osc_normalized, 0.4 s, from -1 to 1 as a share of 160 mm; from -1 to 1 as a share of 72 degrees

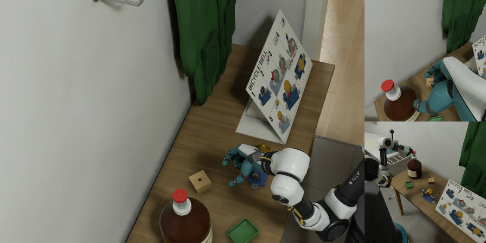R 435 -334 382, 65 -12 -75, -17 -98 1, 36, tips 15 12 124, 15 82 125, 6 44 74, -10 40 66, -21 39 60. Base. Camera 774 441 1727, -17 -59 -79, -92 39 -9

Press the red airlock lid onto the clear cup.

done
